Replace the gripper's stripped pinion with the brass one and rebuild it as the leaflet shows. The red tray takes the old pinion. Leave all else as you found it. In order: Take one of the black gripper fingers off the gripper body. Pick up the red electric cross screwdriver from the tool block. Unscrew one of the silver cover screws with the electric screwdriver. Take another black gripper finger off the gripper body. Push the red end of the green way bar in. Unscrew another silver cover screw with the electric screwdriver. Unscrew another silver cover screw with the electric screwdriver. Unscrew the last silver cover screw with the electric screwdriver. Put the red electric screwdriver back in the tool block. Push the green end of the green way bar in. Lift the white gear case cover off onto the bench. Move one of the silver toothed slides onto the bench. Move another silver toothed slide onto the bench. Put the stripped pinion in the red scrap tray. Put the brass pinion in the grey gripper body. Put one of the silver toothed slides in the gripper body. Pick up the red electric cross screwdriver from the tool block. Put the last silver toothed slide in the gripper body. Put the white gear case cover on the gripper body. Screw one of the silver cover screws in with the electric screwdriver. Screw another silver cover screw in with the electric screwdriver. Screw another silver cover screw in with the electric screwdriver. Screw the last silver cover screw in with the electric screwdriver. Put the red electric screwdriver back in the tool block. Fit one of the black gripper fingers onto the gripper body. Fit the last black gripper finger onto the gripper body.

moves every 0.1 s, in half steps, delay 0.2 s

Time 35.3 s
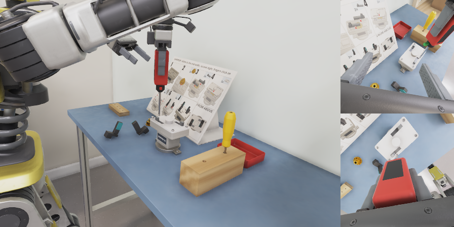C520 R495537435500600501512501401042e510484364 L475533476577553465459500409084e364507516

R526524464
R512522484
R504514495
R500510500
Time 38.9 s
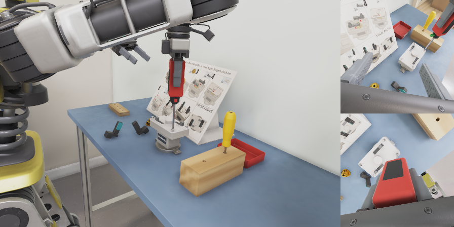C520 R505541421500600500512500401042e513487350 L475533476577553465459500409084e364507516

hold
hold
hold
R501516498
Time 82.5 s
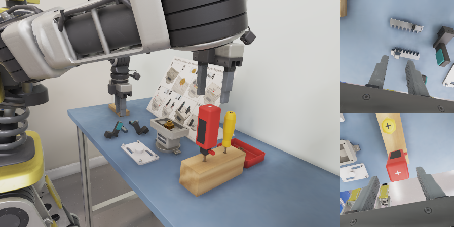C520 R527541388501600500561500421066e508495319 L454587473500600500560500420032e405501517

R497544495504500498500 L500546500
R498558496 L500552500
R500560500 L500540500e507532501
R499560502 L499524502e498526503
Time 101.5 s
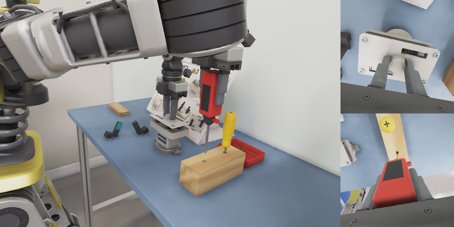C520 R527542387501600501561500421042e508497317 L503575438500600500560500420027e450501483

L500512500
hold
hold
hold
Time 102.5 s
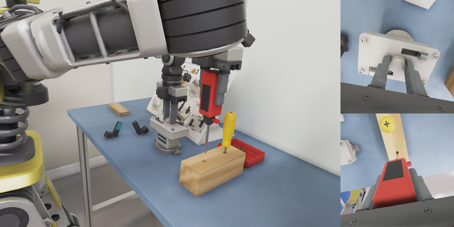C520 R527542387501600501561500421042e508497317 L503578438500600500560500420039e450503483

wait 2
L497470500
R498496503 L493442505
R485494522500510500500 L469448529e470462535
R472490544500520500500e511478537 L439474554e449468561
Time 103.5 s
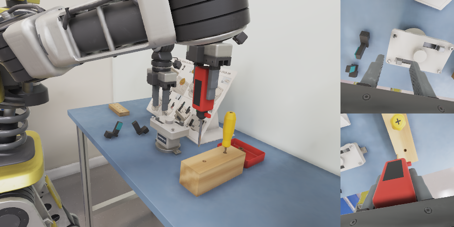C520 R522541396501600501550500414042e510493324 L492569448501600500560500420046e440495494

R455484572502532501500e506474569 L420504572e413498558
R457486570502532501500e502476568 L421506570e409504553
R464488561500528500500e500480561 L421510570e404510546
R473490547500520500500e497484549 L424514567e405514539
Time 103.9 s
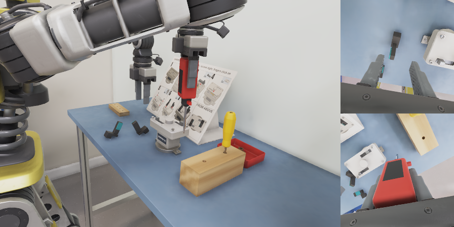C520 R512538411501600500528500404042e512487339 L475569463501600500560499420046e422494508

R484492526502512501500 L435514556e416514528
L451512543
R501498498500500500500 L473508522
L491504508
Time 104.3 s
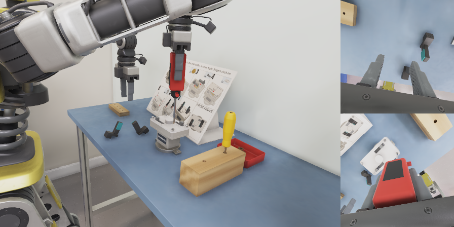C520 R506536422500600500512500401042e512484350 L459571477501600500560499420046e402497517

hold
hold
R498510499
R497522500
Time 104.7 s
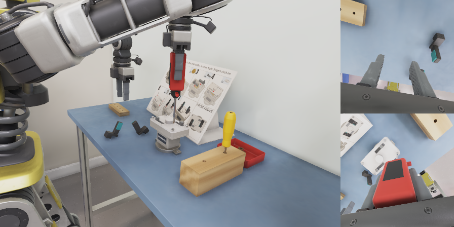C520 R506536421500600500512500401042e512484350 L455573480500600500560500420046e397498518

R498522499
R498514499
R498510499
R500508500
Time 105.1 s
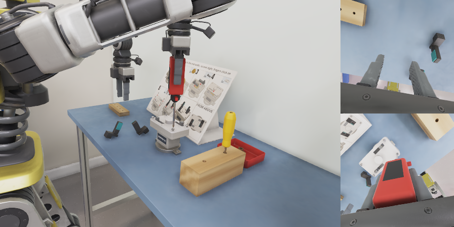C520 R506540421500600500512500401042e512486350 L455573480500600500560500420046e397498518

R500514500
R500518500
hold
hold
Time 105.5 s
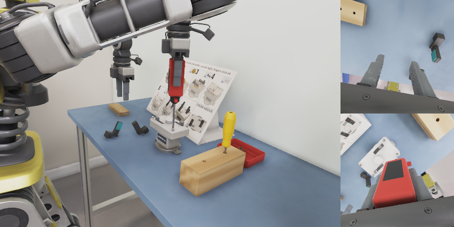C520 R506541421500600500512500401042e512486350 L455572480500600500560500420046e397498518

hold
hold
hold
hold
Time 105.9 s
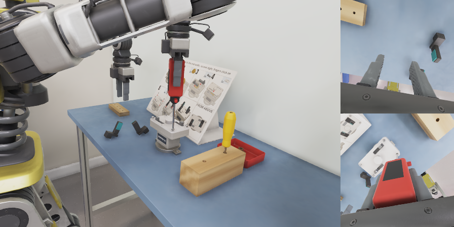C520 R505541421501600500512500401042e512486350 L455573479500600500560500420046e397498518

hold
hold
hold
hold
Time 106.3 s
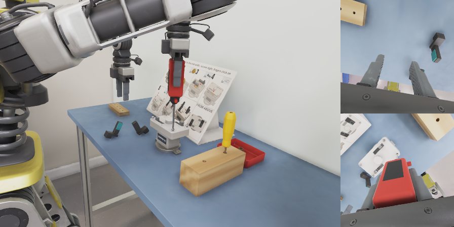C520 R505541421501600500512500401042e513486350 L455572479500600500560500420046e397498518

hold
hold
hold
R503514500
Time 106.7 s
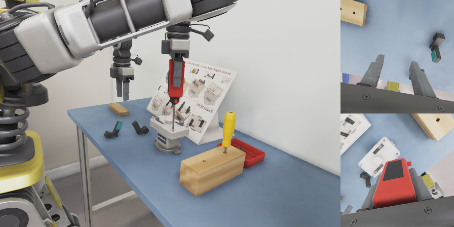C520 R505541421501600500512500401042e513487350 L455572479500600500560500420046e397498518

hold
R500516500
hold
hold
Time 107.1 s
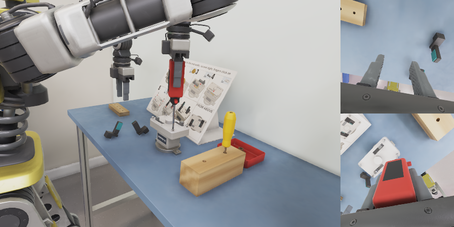C520 R506542421500600500512500401042e513487350 L455572479500600500560500420046e397498518

hold
hold
R503516500
hold
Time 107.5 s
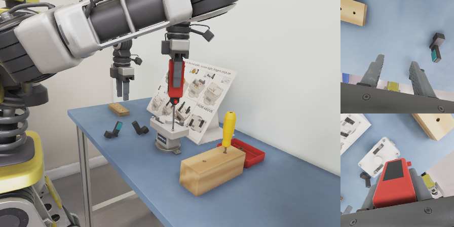C520 R505542421501600500512500401042e513487350 L455572479500600500560500420046e397498518

hold
R500516500
hold
hold
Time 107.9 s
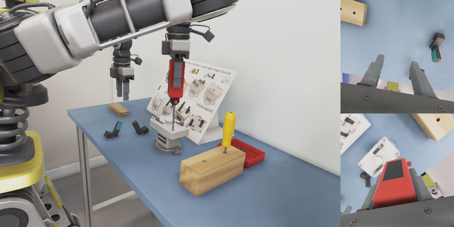C520 R506542421500600500512500401042e513487350 L455572479500600500560500420046e397498518

hold
hold
R501516498
hold
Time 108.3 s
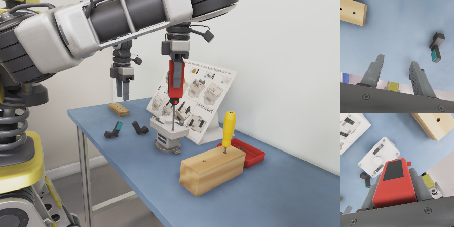C520 R505542421501600500512500401042e513487350 L455572479500600500560500420046e397498518

hold
R501510498
R501504498
R501500498500500503500
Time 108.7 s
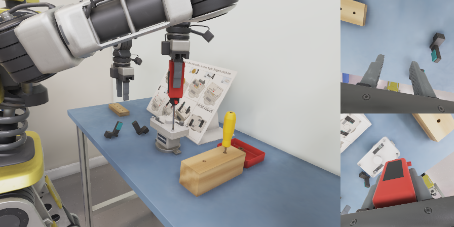C520 R505542422501600500515500401042e513487350 L455572480500600500560500420046e397498518

R500494500500494503500
R495476506500494500500
R486460517
R468468543500502500500e489474545
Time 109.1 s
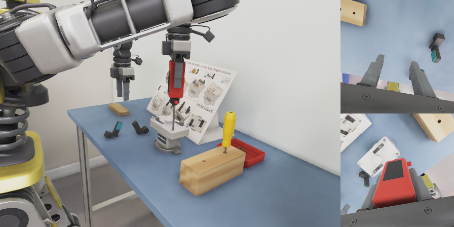C520 R506542421500600500517500401042e513487349 L455573480500600500560500420046e397498518

R451490568500506500500e485478573
R440500582500506500500e481484587
R440502582500506500500e477490587
R450508565
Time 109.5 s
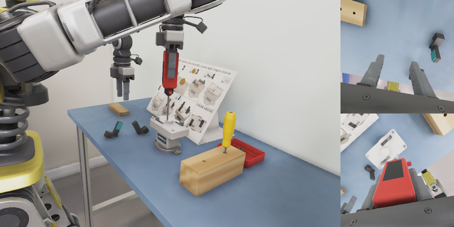C520 R499537430500600500516500401042e511483359 L455572479500600500560500420046e397498518

R467518545502502501500
R484518523502502501500
R495514506
R500510500
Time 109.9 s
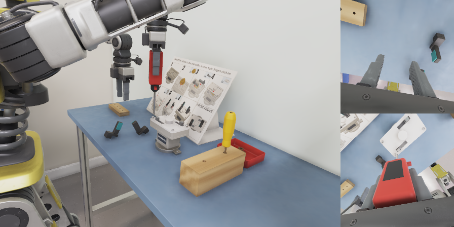C520 R489538443500600499513499401042e506482374 L455572480500600500560500420046e397498518

R498510499
R500512500
R500518500
hold
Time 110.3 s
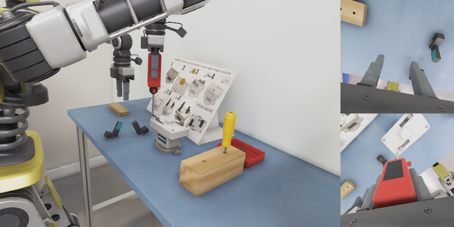C520 R488541445500600500512500401042e506483376 L455572479500600500560500420046e397498518

hold
hold
hold
hold
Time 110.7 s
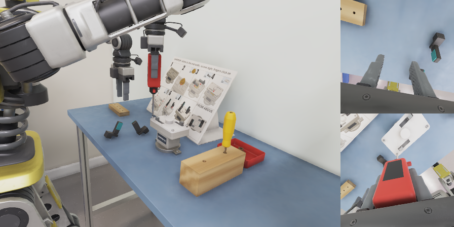C520 R488541445500600500512500401042e506483376 L455572479500600500560500420046e397498518

hold
hold
hold
hold
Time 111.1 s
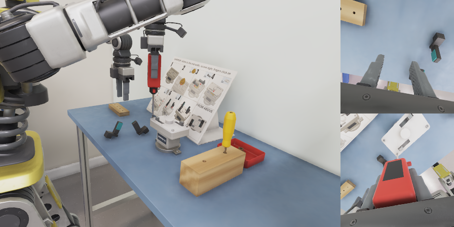C520 R488541445500600500512500401042e506483376 L455572479500600500560500420046e397498518

hold
R500516500
hold
R500516500
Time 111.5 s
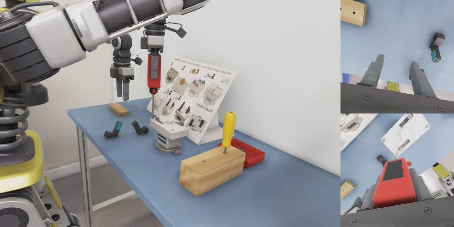C520 R488541445500600500512500401042e506483376 L455572479500600500560500420046e397498518

hold
hold
hold
R500516500
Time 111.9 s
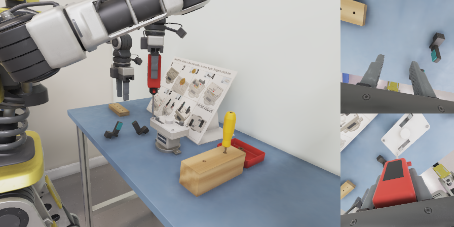C520 R488541445500600500512500401042e506484376 L455572479500600500560500420046e397498518

hold
hold
hold
R500516500
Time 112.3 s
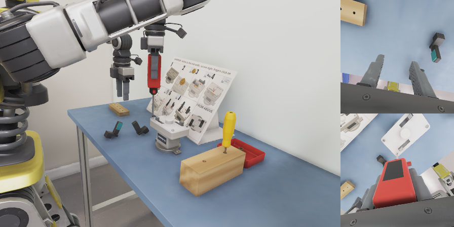C520 R488542445500600500512500401042e506484376 L455572479500600500560500420046e397498518

hold
hold
hold
R500514500
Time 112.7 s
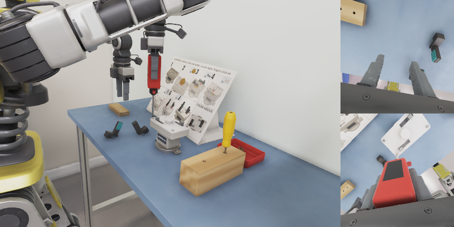C520 R488542445500600500512500401042e506484376 L455572479500600500560500420046e397498518

hold
R500516500
hold
hold
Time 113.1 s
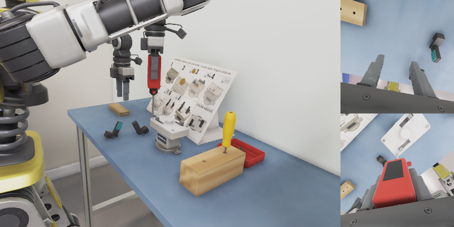C520 R488542445500600500512500401042e506484376 L455572479500600500560500420046e397498518

hold
R500516500
hold
hold
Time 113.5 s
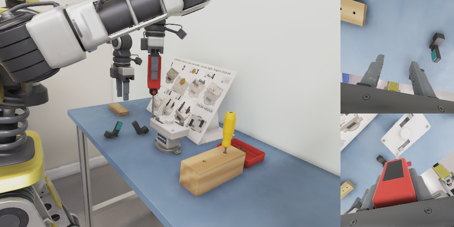C520 R488542445500600500513500401042e506484376 L455572479500600500560500420046e397498518

hold
hold
hold
R500510500
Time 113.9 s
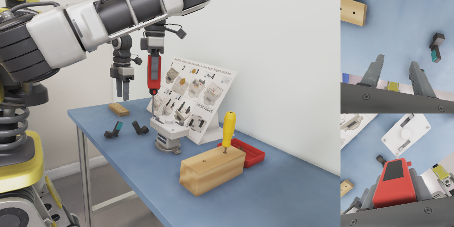C520 R488542445500600500515500401042e506484376 L455572479500600500560500420046e397498518

R500504500
R500500500502498501500
R500494500502492501500
R503476502
R511460509
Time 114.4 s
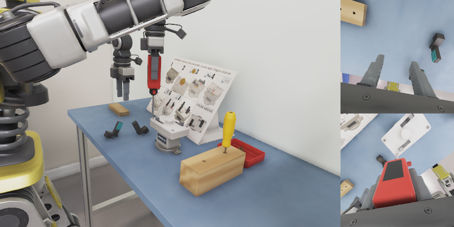C520 R488542445500600500514500401042e506484376 L455573480500600500560500420046e397498518

R534472525500504500500
R554492538500508500500
R551510538500508500500
R537518527500506500500
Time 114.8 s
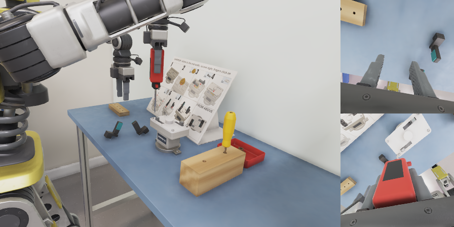C520 R491537448500600500516500401042e506483377 L455572479500600500560500420046e397498518

R518518512
R505514504
R500510500
R500510500e499496502
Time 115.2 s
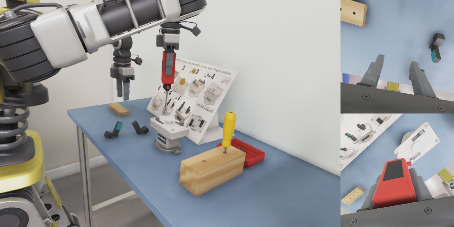C520 R499540454499600500512500401042e505487382 L455572480500600500560500420046e397498518

R500512500
R499516502
hold
hold
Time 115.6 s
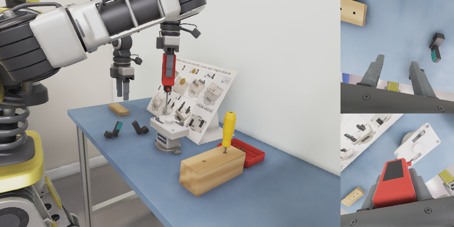C520 R500541454500600500512500401042e505486382 L455572479500600500560500420046e397498518

R500516500
hold
hold
hold
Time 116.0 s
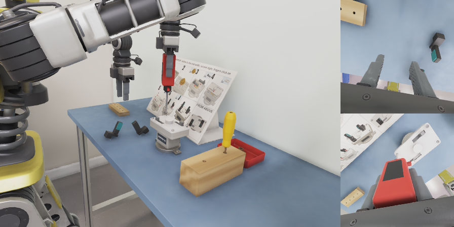C520 R499541454500600500512500401042e505486382 L455572479500600500560500420046e397498518

R500516500
hold
R500516500
hold
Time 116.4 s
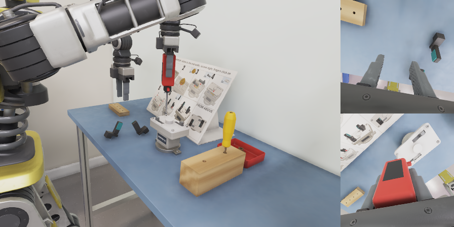C520 R499541454500600500512500401042e505486382 L455572479500600500560500420046e397498518

hold
R500516500
hold
hold
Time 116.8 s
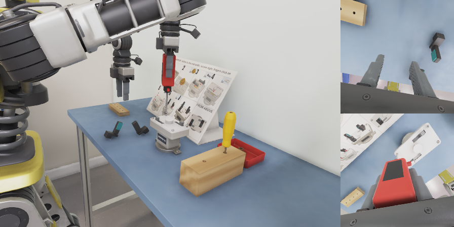C520 R499542454500600500512500401042e505486382 L455572479500600500560500420046e397498518

hold
R500516500
hold
hold
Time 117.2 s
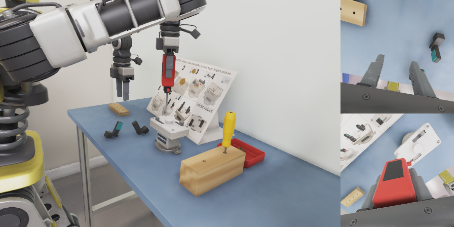C520 R499542454500600500512500401042e505486382 L455572479500600500560500420046e397498518

hold
hold
R500516500
hold
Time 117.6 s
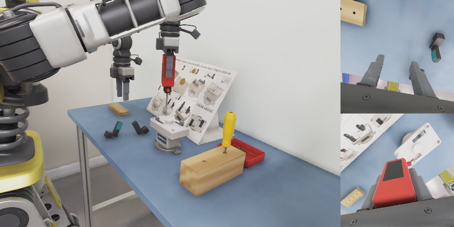C520 R499542454500600500512500401042e505486382 L455572479500600500560500420046e397498518

hold
R499516502
hold
hold
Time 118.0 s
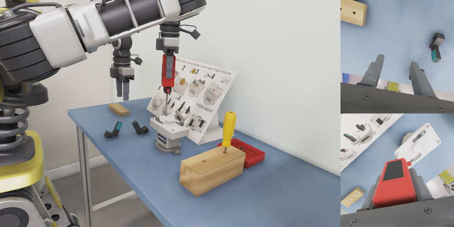C520 R499542454500600500512500401042e505487382 L455572479500600500560500420046e397498518

R500516500
hold
hold
hold
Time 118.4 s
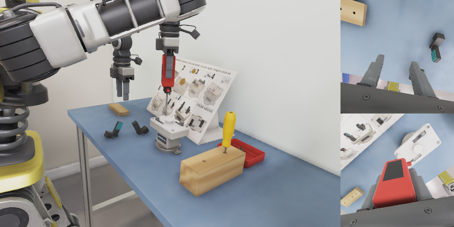C520 R499542454500600500514500401042e505487382 L455572479500600500560500420046e397498518

hold
R500510500
R500504500
R500500500499498502500
R500494500499492502500
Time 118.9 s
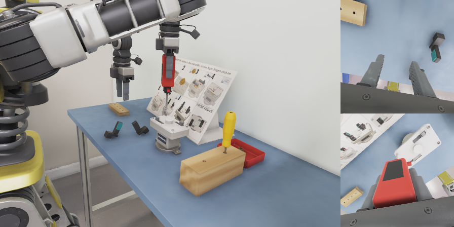C520 R499542454500600500514500401042e505487382 L455572479500600500560500420046e397498518

R505476494
R511460483
R531470458500502500500
R549490432500504500500
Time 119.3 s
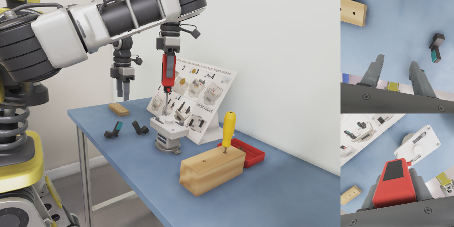C520 R500542454500600500518500402042e505486382 L455573480500600500560500420046e397498518

R562498416500506500500
R562502416500506500500
R548510433500506500500
R531518455
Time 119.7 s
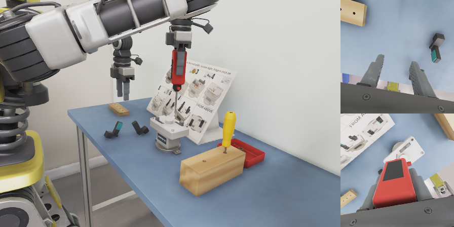C520 R508537443500600500516500401042e510485369 L455572480500600500560500420046e397498518

R515518478e503502480
R505512494
R500508500
R500510500
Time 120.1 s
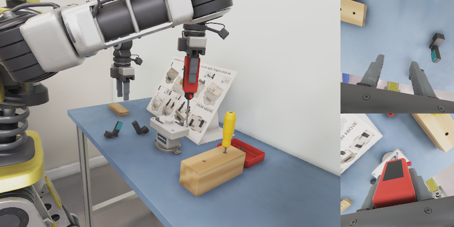C520 R517540430499600500512500401042e512487358 L455572480500600500560500420046e397498518

R500514500
R500518500
hold
hold
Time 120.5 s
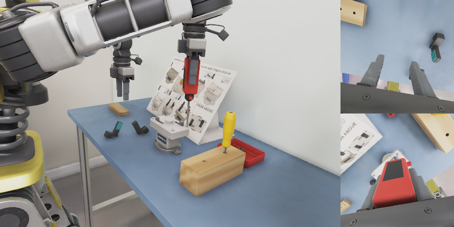C520 R517541430500600500512500401042e512487358 L455572479500600500560500420046e397498518

hold
hold
hold
hold
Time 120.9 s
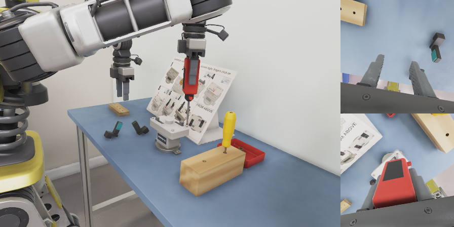C520 R517541430500600500512500401042e512487358 L455572479500600500560500420046e397498518

hold
hold
hold
hold
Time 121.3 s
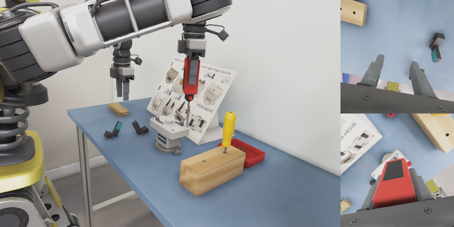C520 R517541430500600500512500401042e512487358 L455572479500600500560500420046e397498518

R500516500
hold
R500516500
hold
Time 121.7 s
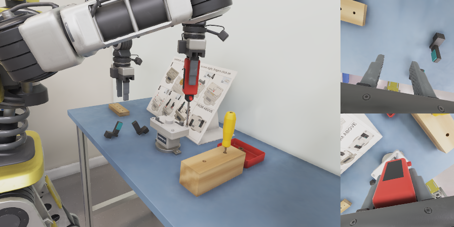C520 R517541430500600500512500401042e512487358 L455572479500600500560500420046e397498518

hold
R500516500
hold
R500516500
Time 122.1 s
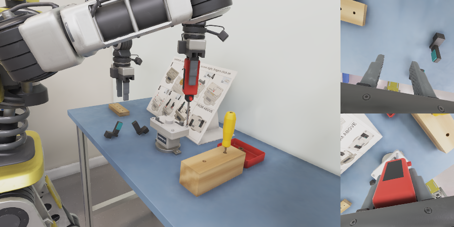C520 R517541430500600500512500401042e513488358 L455572479500600500560500420046e397498518

hold
hold
R500516500
hold
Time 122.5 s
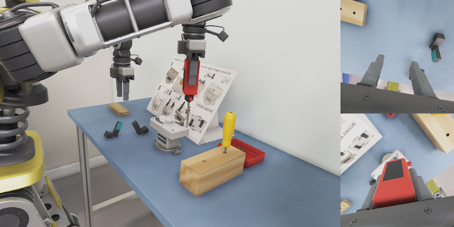C520 R517542430500600500512500401042e513488358 L455572479500600500560500420046e397498518

R500516500
hold
R500516500
hold
